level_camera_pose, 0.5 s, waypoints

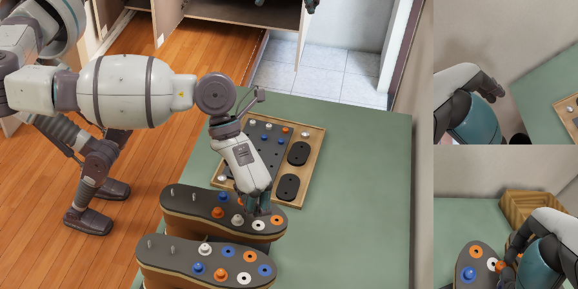R 66 841 702, 0 100 1, 43 1 -90, 1, tips 25 43 133, 27 72 136, 8 56 78. L 187 706 1304, 0 100 0, -97 0 26, 119, tips 22 14 152, 30 -130 154, 6 -130 154. Base. Camera 1052, 0 69 73, 100 0 0
R517710425500600501543501410001t500500500i500500500m500500500 L547676576500600500403500526119t500500500i500500500m500500500 B500500500

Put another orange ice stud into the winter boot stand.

R516712403500600500542500409000t500506497i501492496 L547677576500600500403500526119 B499501500
